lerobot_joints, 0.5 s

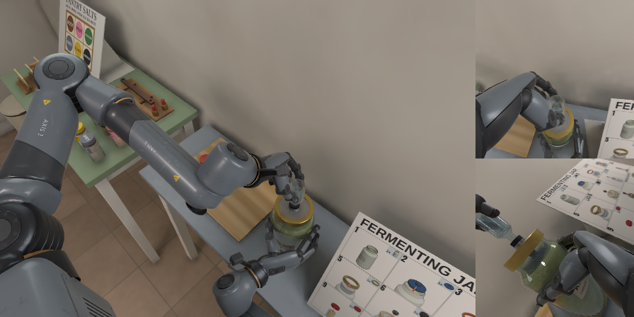R joints 63 24 -111 95 -24 -97 -146, 543 62 909, 81 58 -8, 59 -81 1, 96, tips 17 -14 121, 29 109 122, 6 105 125, -18 104 121. L joints 91 74 -93 137 45 -67 145, 552 74 1058, 26 -47 -84, -81 -58 8, 16, tips 17 -24 123, 25 -67 125, 6 -45 63, -14 -42 56. Torso joints 656. Base. Camera 244 -160 1630, 36 52 -77, 78 -62 -6
{"right_j1.pos": 62.9, "right_j2.pos": 24.1, "right_j3.pos": -111.3, "right_j4.pos": 94.6, "right_j5.pos": -24.4, "right_j6.pos": -96.7, "right_j7.pos": -145.6, "right_grip.pos": 100, "right_thumb_x.pos": 16.9, "right_thumb_y.pos": -13.7, "right_thumb_z.pos": 121.3, "right_index_x.pos": 29.4, "right_index_y.pos": 109.0, "right_index_z.pos": 122.2, "right_middle_x.pos": 5.6, "right_middle_y.pos": 105.2, "right_middle_z.pos": 124.7, "right_ring_x.pos": -17.7, "right_ring_y.pos": 104.3, "right_ring_z.pos": 120.9, "left_j1.pos": 91.5, "left_j2.pos": 74.3, "left_j3.pos": -93.5, "left_j4.pos": 136.5, "left_j5.pos": 45.3, "left_j6.pos": -67.2, "left_j7.pos": 144.6, "left_grip.pos": 16, "left_thumb_x.pos": 17.1, "left_thumb_y.pos": -23.8, "left_thumb_z.pos": 123.0, "left_index_x.pos": 25.4, "left_index_y.pos": -67.2, "left_index_z.pos": 124.8, "left_middle_x.pos": 5.6, "left_middle_y.pos": -44.9, "left_middle_z.pos": 63.2, "left_ring_x.pos": -13.5, "left_ring_y.pos": -42.5, "left_ring_z.pos": 56.4, "t1.pos": 656.2, "forward.pos": 0.0, "left.pos": 0.0, "turn_left.pos": 0.0}

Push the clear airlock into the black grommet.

{"right_j1.pos": 62.9, "right_j2.pos": 24.1, "right_j3.pos": -111.3, "right_j4.pos": 94.5, "right_j5.pos": -24.3, "right_j6.pos": -96.5, "right_j7.pos": -145.6, "right_grip.pos": 93, "right_thumb_x.pos": 16.9, "right_thumb_y.pos": 18.3, "right_thumb_z.pos": 124.3, "right_index_x.pos": 36.4, "right_index_y.pos": 85.9, "right_index_z.pos": 128.3, "right_middle_x.pos": 8.6, "right_middle_y.pos": 91.7, "right_middle_z.pos": 125.7, "right_ring_x.pos": -26.7, "right_ring_y.pos": 96.2, "right_ring_z.pos": 122.7, "left_j1.pos": 90.6, "left_j2.pos": 73.9, "left_j3.pos": -93.9, "left_j4.pos": 136.2, "left_j5.pos": 44.1, "left_j6.pos": -66.9, "left_j7.pos": 145.0, "left_grip.pos": 0, "left_thumb_x.pos": 19.1, "left_thumb_y.pos": -45.8, "left_thumb_z.pos": 117.0, "left_index_x.pos": 23.3, "left_index_y.pos": -44.5, "left_index_z.pos": 116.4, "left_middle_x.pos": 5.6, "left_middle_y.pos": -44.9, "left_middle_z.pos": 63.1, "left_ring_x.pos": -13.4, "left_ring_y.pos": -42.5, "left_ring_z.pos": 56.4, "t1.pos": 656.2, "forward.pos": 0.0, "left.pos": 0.0, "turn_left.pos": 0.0}
